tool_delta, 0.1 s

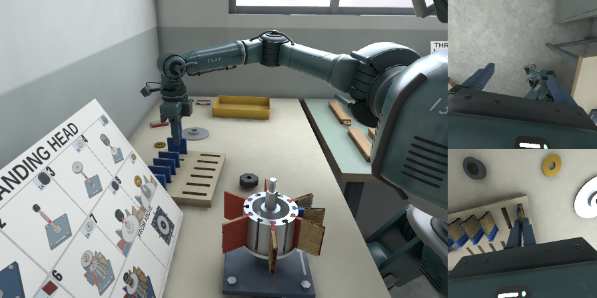R -129 384 812, 1 100 1, 15 -1 99, 6. L 488 274 -75, 1 100 0, -90 1 43, 110. Base. Camera 449, 0 45 89, 100 0 0

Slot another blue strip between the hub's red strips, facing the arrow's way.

R500500473500500500494 L500500500 B500500500
